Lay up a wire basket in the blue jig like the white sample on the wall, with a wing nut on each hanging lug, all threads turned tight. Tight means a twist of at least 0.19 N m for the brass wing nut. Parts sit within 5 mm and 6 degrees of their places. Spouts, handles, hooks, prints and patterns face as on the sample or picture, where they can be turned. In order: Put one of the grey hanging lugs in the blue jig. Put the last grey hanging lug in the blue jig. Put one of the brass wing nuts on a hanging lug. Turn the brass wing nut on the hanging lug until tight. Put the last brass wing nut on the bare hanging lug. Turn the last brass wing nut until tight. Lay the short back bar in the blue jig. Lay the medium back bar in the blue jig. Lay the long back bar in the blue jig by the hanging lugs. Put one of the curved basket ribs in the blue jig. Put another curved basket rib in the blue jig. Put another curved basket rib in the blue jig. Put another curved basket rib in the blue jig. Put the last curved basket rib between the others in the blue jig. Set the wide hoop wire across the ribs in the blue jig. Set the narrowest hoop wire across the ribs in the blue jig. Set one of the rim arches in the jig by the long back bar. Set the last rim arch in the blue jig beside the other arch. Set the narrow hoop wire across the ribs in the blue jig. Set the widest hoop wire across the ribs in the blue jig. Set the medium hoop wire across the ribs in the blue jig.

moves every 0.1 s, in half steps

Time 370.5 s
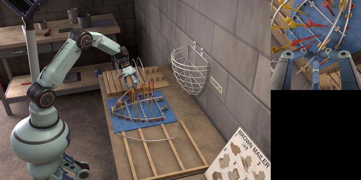C533 R480741635533588466471544585014t500485633i514508633m487507633e411637603

R494480505t500499500m499501500
R492456506502500499500
R497434485507502500500
R506428456511504502500
R515444422520506503500
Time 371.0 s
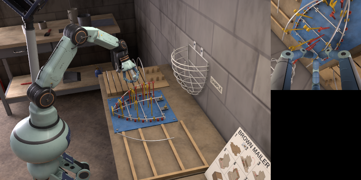C533 R480727630533590471472538588016t500484633i514508633m486508633e407629597

R521472399525508504500
R523490385529510506500
R523502382529510506500
R523512385529512506500
R523518385530512508500
